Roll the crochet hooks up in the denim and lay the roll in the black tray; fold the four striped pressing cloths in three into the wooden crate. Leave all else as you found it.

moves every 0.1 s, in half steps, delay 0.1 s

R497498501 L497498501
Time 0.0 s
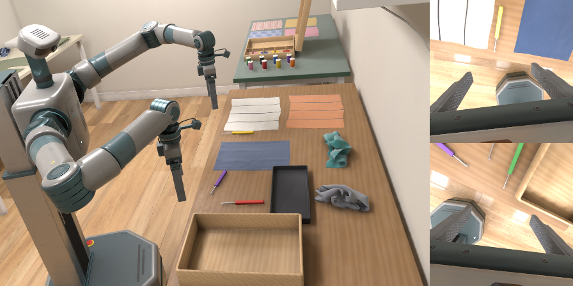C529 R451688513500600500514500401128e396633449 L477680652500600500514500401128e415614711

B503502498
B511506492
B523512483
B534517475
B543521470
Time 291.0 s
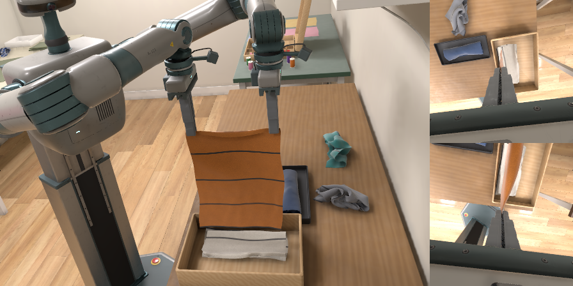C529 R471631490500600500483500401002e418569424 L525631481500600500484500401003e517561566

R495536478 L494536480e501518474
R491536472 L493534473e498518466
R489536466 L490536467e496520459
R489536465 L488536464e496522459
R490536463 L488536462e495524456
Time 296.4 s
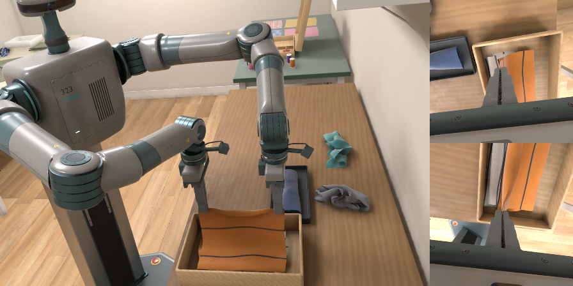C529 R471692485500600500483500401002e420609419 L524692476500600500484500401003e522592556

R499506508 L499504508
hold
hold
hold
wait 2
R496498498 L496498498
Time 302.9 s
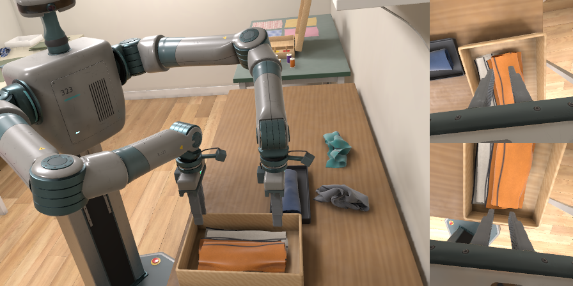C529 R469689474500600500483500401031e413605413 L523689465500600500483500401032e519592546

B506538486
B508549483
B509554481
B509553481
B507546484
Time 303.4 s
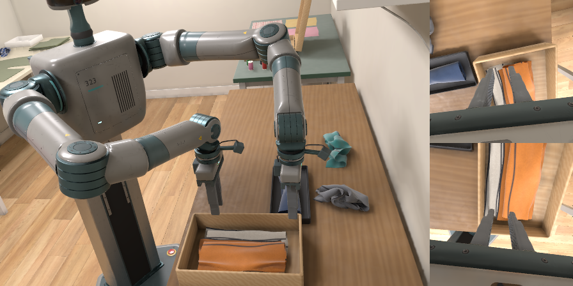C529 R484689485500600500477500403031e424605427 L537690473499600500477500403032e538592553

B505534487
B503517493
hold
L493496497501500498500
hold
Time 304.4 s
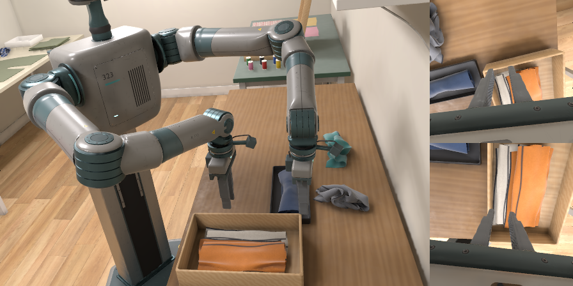C529 R489689488500600500475500403031e428605431 L542690475500600500475500403032e545592555

hold
hold
hold
L498498504
L502498510
L509500519
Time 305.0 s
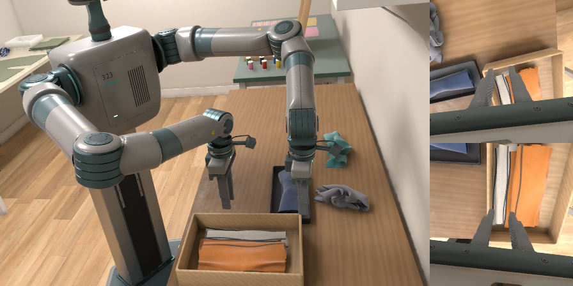C529 R489689488500600500475500403031e428605431 L542690475500600500475500403032e545592555

L521502536500498500500
L533504554
L546506573500496500500
L553508587e530498575
L559510599500496500500
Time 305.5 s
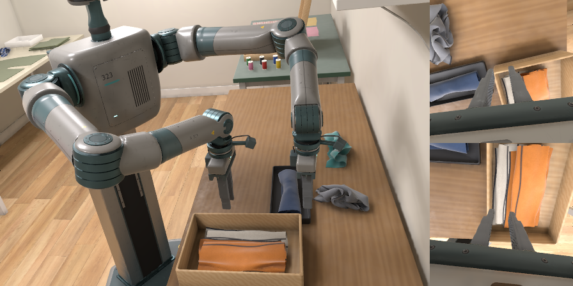C529 R489689488500600500475500403031e428605431 L548691485500600500476500403032e550592567

L565510605500496500500
L569510610500496500500
L572512613500496500500e522506597
L571512615500496500500
L570510612503494499500
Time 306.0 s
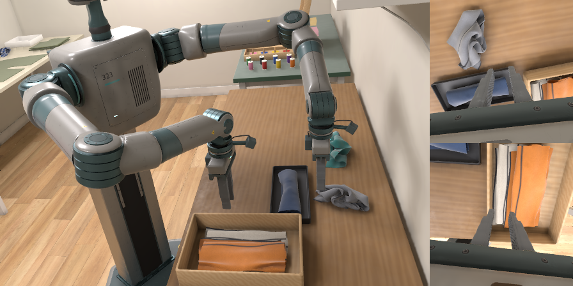C529 R489689488500600500475500403031e428605431 L563694509500600499479499402032e556592590

L565510605
L560510597503496499500
L552508585500496500500e502506564
L543506572
L531502553
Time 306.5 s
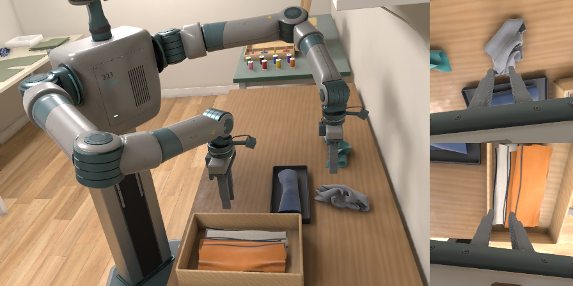C529 R489689488500600500475500403031e428605431 L577696531500600500483500402032e556594608

L519502537501498498500
L509500519
hold
hold
hold
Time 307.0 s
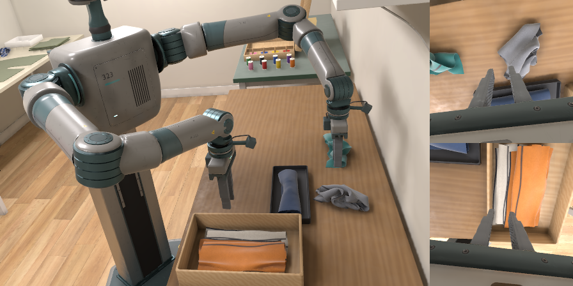C529 R489689488500600500475500403031e428605431 L581697537500600500484500401032e556594612

hold
hold
L496496498
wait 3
L500498509
L505498518
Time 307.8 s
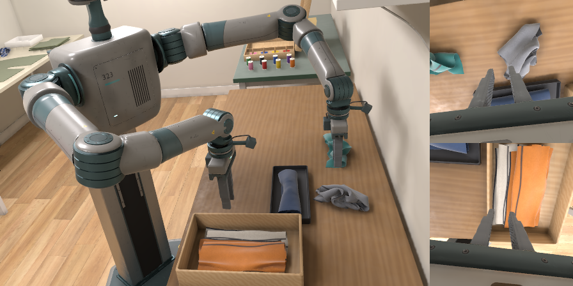C529 R489689488500600500475500403031e428605431 L581697537500600500484500401032e556594612

L511500535
L517500551
L524502568
L531502582e493506554
L535502592e491504559
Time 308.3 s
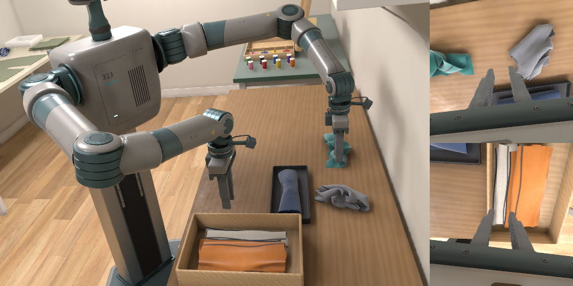C529 R489689488500600500475500403031e428605431 L585698549500600500484500401032e555595621

L538502600e488506567
L541502606e486506566
L543504611
L543506611
L543506611
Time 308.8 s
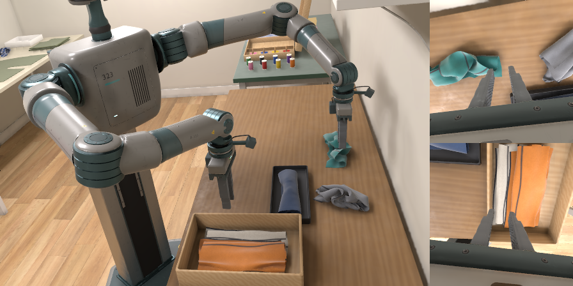C529 R489689488500600500475500403031e428605431 L595699572500600499484499401032e551597638

L541508606
L538508600502500501503
L533508589
L529508578e492508523
L526514569501500498500e495506515
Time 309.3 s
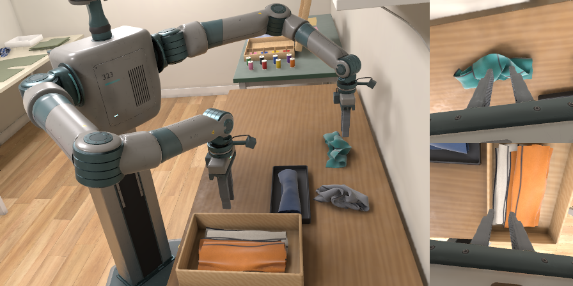C529 R489689488500600500475500403031e427605431 L603702593499600500483500401035e547600648

L524522563e497508507
L522532558
L518536552
L514534541
L510524531
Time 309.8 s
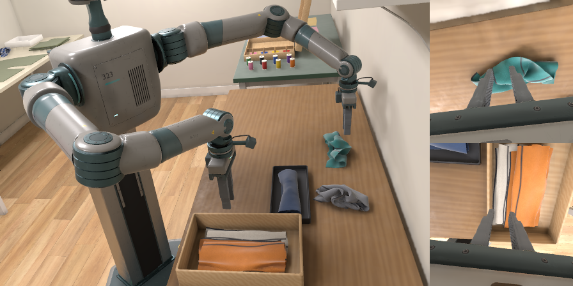C529 R489689488500600500475500403031e427605431 L608709606500600500484500401035e546602650

L505512518
hold
hold
hold
L496502500500494500500
L496506500500486500500
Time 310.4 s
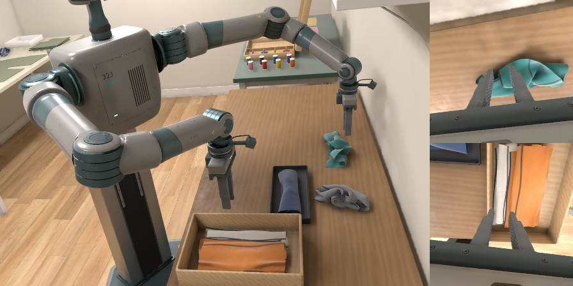C529 R489689488500600500475500403031e427605431 L609711608500600500484500401035e546603650

L494514499500476500500
L495518498500470500500e502516490
L495522498500470500500
L496524500500474500500
L496524500501482498500
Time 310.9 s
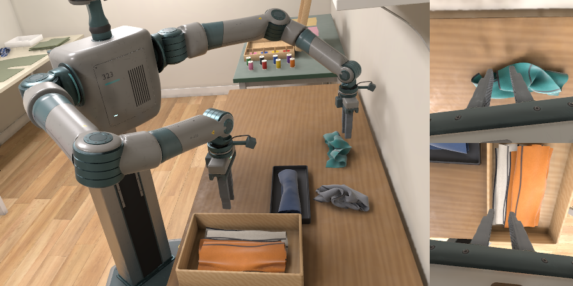C529 R489689488500600500475500403031e427605431 L608715608499600500502500400035e546605649

L497522501501488498500
L496524500
L497524501500496500500
L496524498
L498522499500498500500
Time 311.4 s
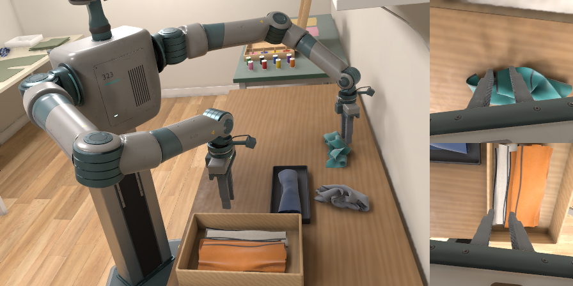C529 R489689488500600500475500403031e427605431 L608721608500600500510500401035e547608647

L498516499498498499500
L497512501
hold
hold
hold
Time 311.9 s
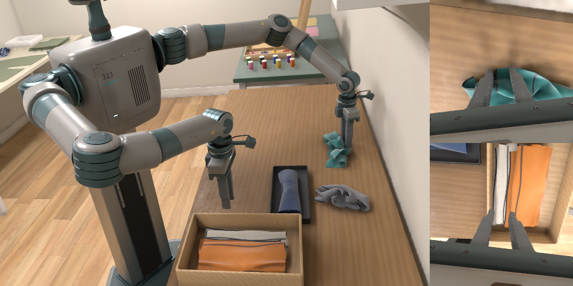C529 R489689488500600500475500403031e427605431 L608724608500600499511499401035e548609646

hold
L497504501503500499497
hold
hold
L497504501
L497504501500500500495
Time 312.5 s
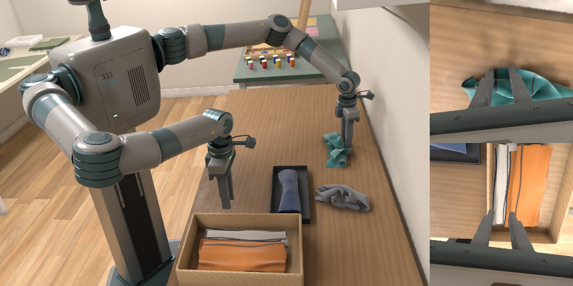C529 R489689488500600500475500403031e428605431 L609724608500600500511500401032e548609646

L496504498
L496504498502500501496
L498504495503500499500
L498506495503500499495
L500506491
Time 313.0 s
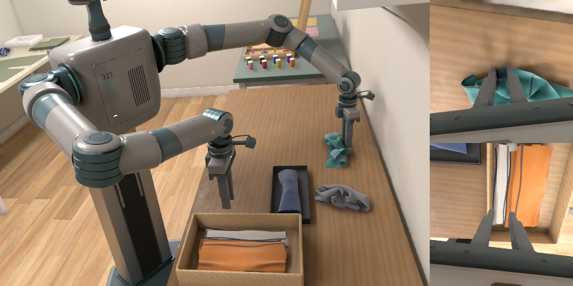C529 R489689488500600500475500403031e428605431 L609724607500600499511500401018e548609645

L499506493500500500496
L500506491
L499506493500500500497
L498506490
L497508492501500498496
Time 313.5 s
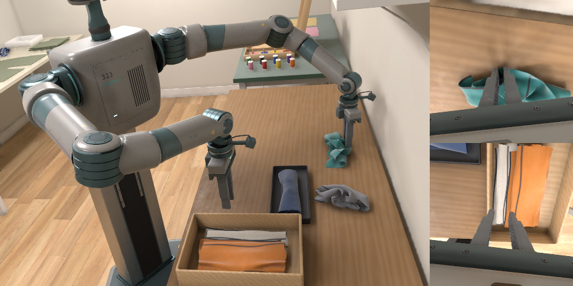C529 R489689488500600500475500403031e428605431 L609724605500600499511499401011e549610643

hold
hold
hold
L496508498502500501495
hold
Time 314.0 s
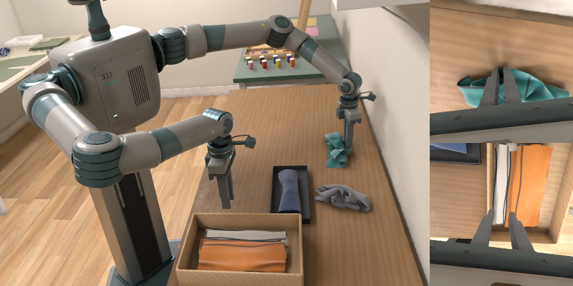C529 R489689488500600500475500403031e428605431 L609724604500600500512500401010e549610643

hold
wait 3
L496498498
L496486498
L496468498
L496448500
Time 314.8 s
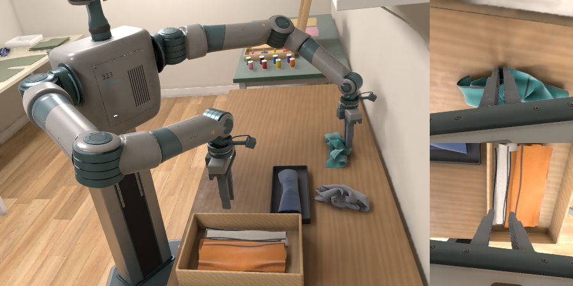C529 R489690488500600500475500403031e428606431 L609723604500600500511500401010e549609644

L495436502e494472517
L495434502e496472514
L491436505500500500500
L484438506
L472438514
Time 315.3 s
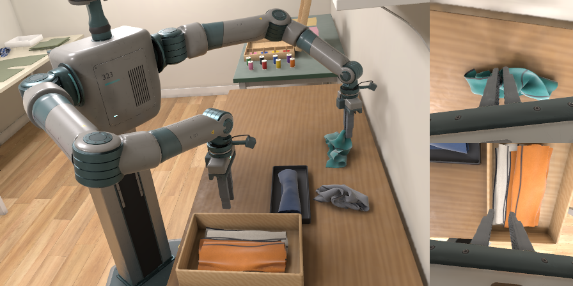C529 R489689488500600500475500403031e427605431 L609710604500600500511500401008e546603650

L461436520
L455436522
L455442522
L463454519
L472468514
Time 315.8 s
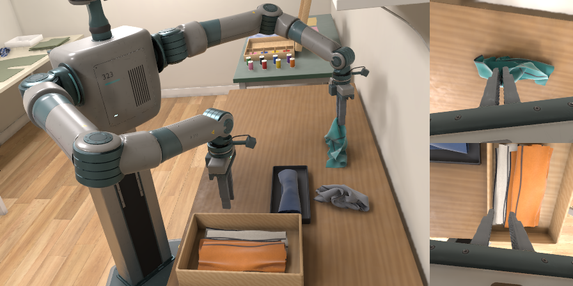C529 R489689488500600500475500403031e427605431 L601697609501600500512500401008e539600663

L482482507
hold
hold
hold
hold
hold
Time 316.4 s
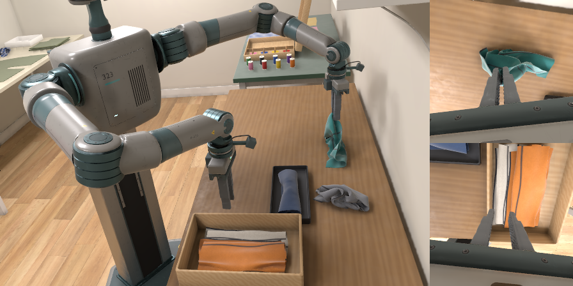C529 R489689488500600500475500403031e427605431 L598695610500600500511500401008e538600665

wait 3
R497498501501498498500 L493492501
R497496503500496496500 L486486502
R495492506501494494500 L475476502
R495488511500492491504 L462468501500498500500
R496486514501488487500 L452458500500496500500
R495484515500486485500 L445452500
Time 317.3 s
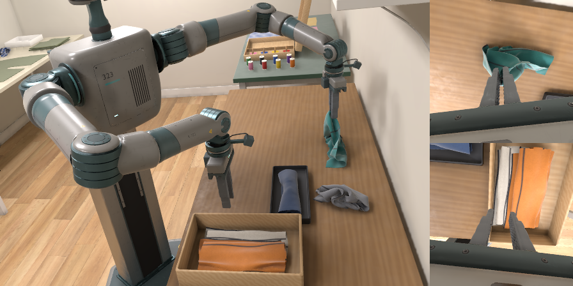C529 R489688489504600500479501402035e426605430 L594691610500600500512500401008e534601669

R494484517501484483500 L440444502500496500500
R496482520501482483500 L436440500499496502500
R495482522502482481500 L435436499499494502500
R497480523500482480504 L435436499
R497480523501482483500 L437438498501494503500
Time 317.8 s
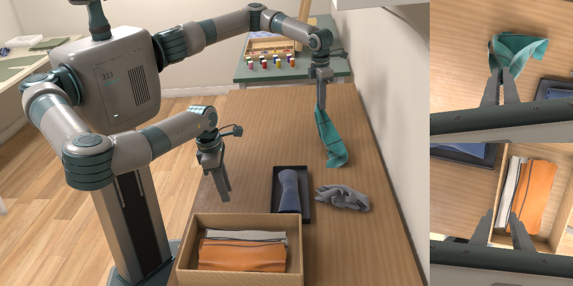C529 R488685493515599502491504401035e423605428 L582680610501600500515500401008e529601676

R497480523501482483500 L443438496
R497480523501484483500 L448440494502494501500
R497482523500484485500 L451440491500494500500
R496480524502484486500 L453438488500494500500
R497480527502484486505 L454436486499494502500
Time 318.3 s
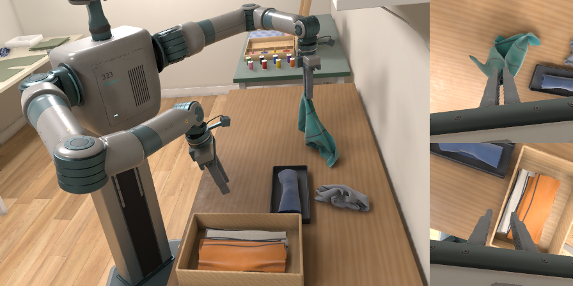C529 R488681498529596506505504400039e419604426 L569665608501600500520500402008e524602681

R498478530503486484500 L453434483499492502500
R498478530503486484500 L452432481499492502500
R499478532506484483500 L453430479500492500500
R499478532504484482500 L453430479502492501500
R498478534504484482500 L453430477501490503500
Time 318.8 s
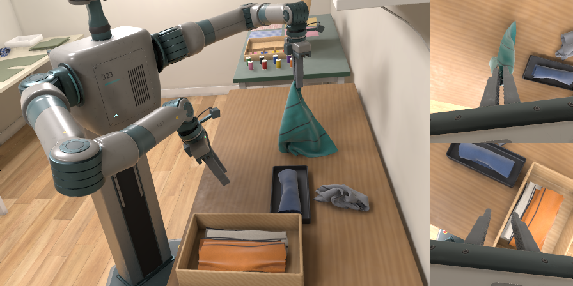C529 R488676505539591512518506402044e417606425 L560651604501600500526499403008e525601680

R499478537503484484504 L454430475501490503500
R499478537505484485500 L457432474499490502500
R501478538505484485504e498504499 L459432473500492500500
R501478538506484483500 L462434472500492500500
R503478537504484482500 L463436470500494500500
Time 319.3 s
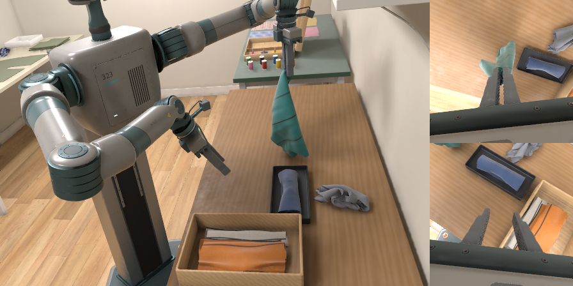C529 R488672513548585520530505405050e417607425 L551636599500600500533500405008e529596675

R504478541506482483500 L466438469500494500500
R505478544506482483500 L465436465499492502500e527464459
R506476551506480481500 L465434460499492502500e528456458
R506476555505480478500 L465432456499492502500
R507476558507480479500 L466434454502494501500
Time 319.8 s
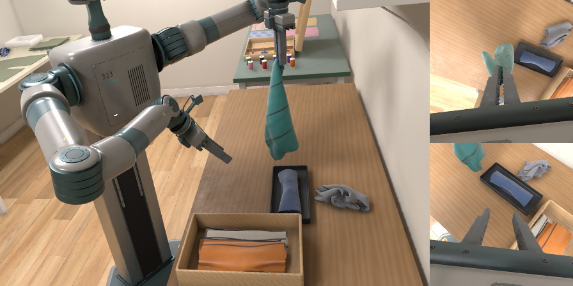C529 R490667523555577531544504410050e417611425 L544622591500600500538500407008e536588667

R508478556507482479500 L468436455502494501500
R508480552507482479500 L470442458500494500500
R506482546506484481500 L475450463
R502486536505488485500 L480462471500496500500
R499490526504492491500 L485472480
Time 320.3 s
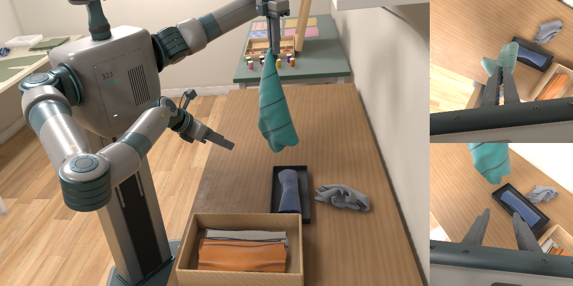C529 R492663534561567542556501417050e419618427 L538610582500600500542500409008e540579657

R498494514502496495500 L490484489500498500500
R499496506
hold
hold
hold
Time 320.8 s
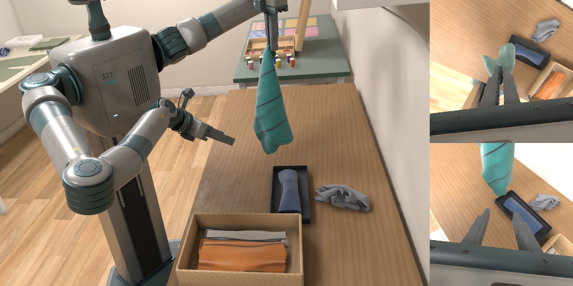C529 R492662537562564545558500419050e419619428 L537607580500600500543500410008e541578655

hold
hold
R496498498
hold
hold
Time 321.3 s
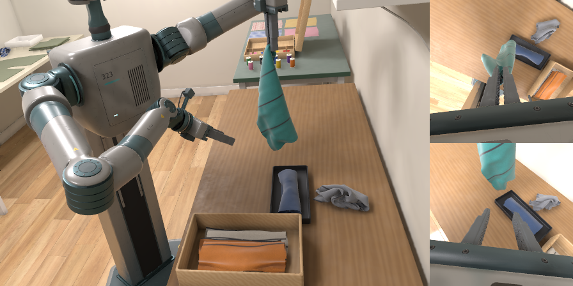C529 R492662537562564545558500419050e419619428 L537607580500600500543500410008e541578655

R496498500
hold
hold
hold
hold
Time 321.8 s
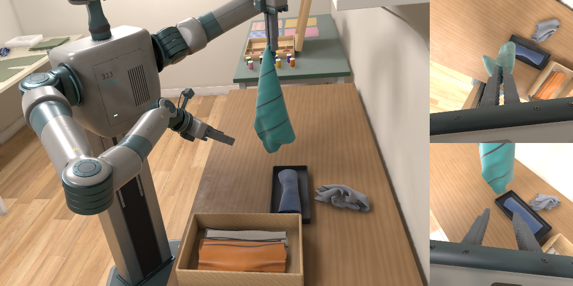C529 R492662537562564545558500419050e419619428 L537607580500600500543500410008e541578655

hold
hold
hold
hold
hold
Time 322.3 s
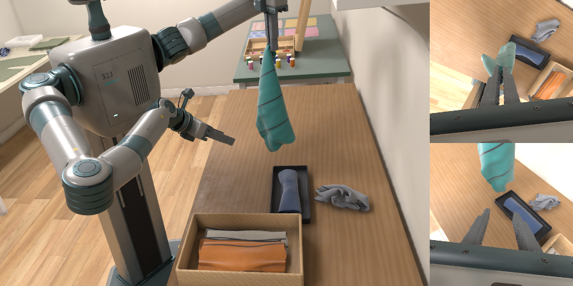C529 R492662537562564545558500419050e419619428 L537607580500600500543500410008e541578655

hold
hold
hold
hold
hold
